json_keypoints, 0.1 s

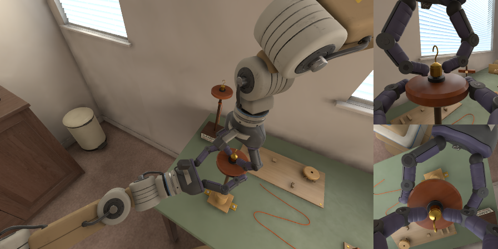R 307 -184 279, 0 0 -100, 91 41 0, 19, tips 0 -19 130, 0 16 130. L 307 -184 263, 8 -99 14, -100 -8 0, 76, tips 0 48 146, 0 -44 147. Base. Head -12 46. Camera 98 -17 655, 68 -14 -72, -21 -98 0
{"right": {"points": [307.1, -183.9, 398.9, 289.3, -191.5, 278.9, 324.5, -175.5, 278.9], "thumb": [0.0, -18.9, 129.7], "index": [0.0, 16.5, 130.5]}, "left": {"points": [297.3, -65.7, 246.1, 259.7, -188.2, 263.2, 355.1, -180.0, 263.1], "thumb": [0.0, 48.1, 145.8], "index": [0.0, -44.2, 146.5]}, "base": [0.0, 0.0, 0.000], "head": [-0.210, 0.804]}

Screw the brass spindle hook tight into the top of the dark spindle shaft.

{"right": {"points": [307.5, -184.3, 398.7, 289.1, -192.9, 278.7, 325.2, -174.9, 278.7], "thumb": [0.0, -19.7, 129.7], "index": [0.0, 18.3, 130.4]}, "left": {"points": [297.0, -65.4, 244.6, 266.7, -187.2, 261.2, 347.4, -180.3, 261.0], "thumb": [0.0, 22.0, 142.1], "index": [0.0, -7.0, 138.0]}, "base": [0.1, 0.0, 0.000]}
